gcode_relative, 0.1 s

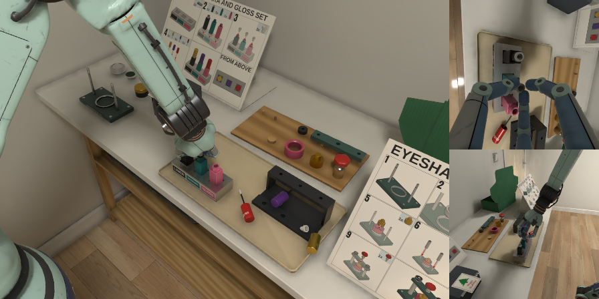R 469 55 115, 40 36 -85, 90 -31 29, 13, tips 0 -17 146, 10 6 144, -13 7 146. Base. Camera 50 -519 766, 48 55 -68, 76 -65 0

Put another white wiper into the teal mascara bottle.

G91 G1 X-0.2 Y0.5 Z-3.4 A0.0 B0.0 C0.0 S0.0
